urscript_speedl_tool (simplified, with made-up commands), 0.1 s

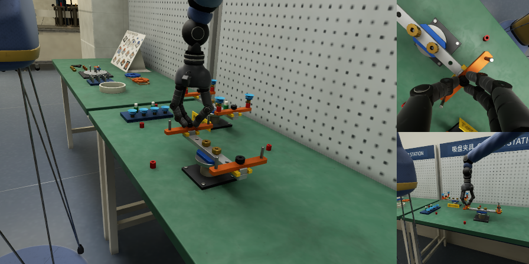R -3 318 869, 1 100 0, -95 1 32, 10, tips 0 -18 176, 15 15 178, -15 13 177. Base. Camera 446, 2 38 92, 100 -6 0

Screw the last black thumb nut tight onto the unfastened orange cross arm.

speedl(in_tool([0.004, 0.001, -0.003, 0.00, -0.03, 1.74]), a=5)
rq_move(255)
set_thumb([0.000, 0.000, 0.000])
set_index([0.000, 0.000, 0.000])
set_middle([0.000, 0.000, 0.000])
set_base([0.000, 0.000, 0.00])
